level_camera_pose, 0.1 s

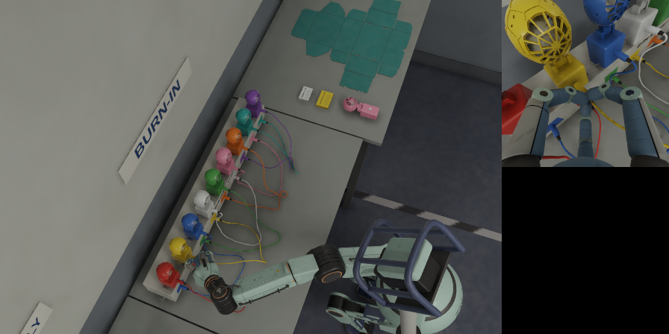R -276 1743 568, -48 52 71, 81 56 14, 0, tips 0 -4 129, 9 5 133, -9 6 133. Base. Camera 1868, -4 88 47, 100 4 0
R431936392452552571581556514000t500500500i500500500m500500500 B500500500

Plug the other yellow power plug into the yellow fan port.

R429936394452551571581557514016t500513489i474486473m526484474
